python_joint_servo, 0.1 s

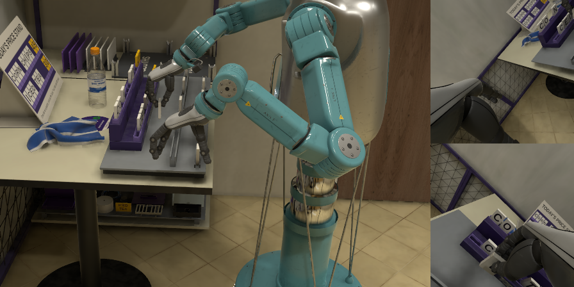R joints 74 10 -87 98 29 -82 77, 489 49 913, 5 1 -100, 98 21 5, 3, tips 15 37 124, 24 55 126, 6 57 125. L joints -24 39 54 134 63 -87 -1, 304 464 974, 0 0 -100, -100 0 0, 96, tips 15 12 123, 21 -106 124, 4 -106 125. Torso joints 323. Base. Camera 1 1589 1599, 18 -87 -45, -97 -22 4
right.servo_j([1.285, 0.180, -1.525, 1.714, 0.499, -1.427, 1.350])
right.gripper.move(0.003)
right.move_thumb(0.015, 0.037, 0.124)
right.move_index(0.024, 0.055, 0.126)
right.move_middle(0.006, 0.057, 0.125)
left.servo_j([-0.424, 0.679, 0.943, 2.335, 1.096, -1.520, -0.021])
left.gripper.move(0.096)
left.move_thumb(0.015, 0.012, 0.123)
left.move_index(0.021, -0.106, 0.124)
left.move_middle(0.004, -0.106, 0.125)
torso.move(0.323)
base.move(0.000, 0.000, 0.000)

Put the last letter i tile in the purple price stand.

right.servo_j([1.340, 0.025, -1.499, 1.466, 0.554, -1.362, 1.279])
right.gripper.move(0.000)
right.move_thumb(0.016, 0.049, 0.121)
right.move_index(0.022, 0.048, 0.124)
right.move_middle(0.006, 0.052, 0.123)
left.servo_j([-0.424, 0.678, 0.944, 2.334, 1.097, -1.520, -0.022])
